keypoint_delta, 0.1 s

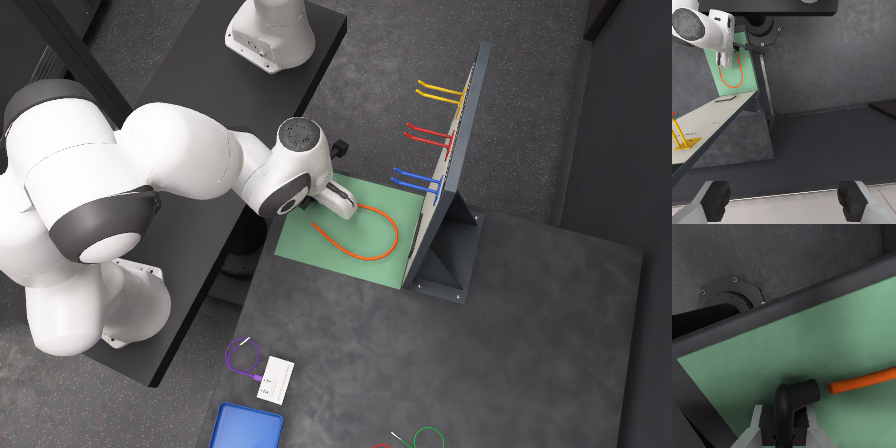R -72 1138 424, 4 100 -1, 80 -3 -60, 11. L 175 545 569, 0 100 0, 42 0 91, 80. Camera 1955, -2 95 30, 100 3 0

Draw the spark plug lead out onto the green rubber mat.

R500500500477501517523499483 L500500500
